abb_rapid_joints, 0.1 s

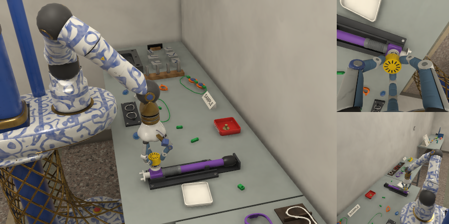R joints 97 46 50 121 -56 41 -169, 281 -317 94, 0 1 -100, -95 32 0, 35, tips 0 -27 145, 21 12 145, -22 12 145. Torso joints 558. Base. Camera 47 -1231 819, 26 82 -50, 94 -33 -5
MoveAbsJ [96.6,45.8,50.2,121.3,-56.4,40.9,-168.9], vmax, fine, tool0;
g_MoveTo 34.8;
Set_thumb [0.0,-26.9,145.3];
Set_index [21.1,12.3,145.2];
Set_middle [-21.7,12.1,145.4];
Set_torso [557.5];
Set_base [0.0,0.0,0.0];

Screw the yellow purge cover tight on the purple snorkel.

MoveAbsJ [96.5,46.1,50.0,121.0,-56.6,40.9,-169.0], vmax, fine, tool0;
g_MoveTo 19.8;
Set_thumb [0.0,-3.7,134.4];
Set_index [-6.6,-3.8,128.2];
Set_middle [6.7,-5.5,127.4];
Set_base [0.0,-0.1,0.0];
